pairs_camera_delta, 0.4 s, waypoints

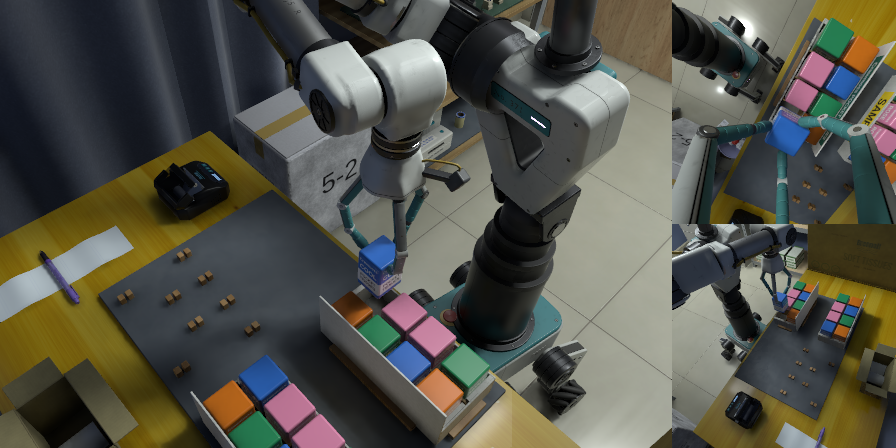R 71 38 831, 0 66 75, -76 49 -43, 46, tips 0 -26 199, 29 13 199, -28 13 199. Base. Camera 822, -1 -66 -75

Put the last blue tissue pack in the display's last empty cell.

position x=-1 y=+14 z=+12 rotation rx=+0.4 ry=-0.6 rz=-1.0 grip=-15 thumb thumb_x=+0 thumb_y=+3 thumb_z=-1 index index_x=-7 index_y=-3 index_z=-1 middle middle_x=+7 middle_y=-3 middle_z=-2 | base forward=+0 left=+0 turn_left=+0.0
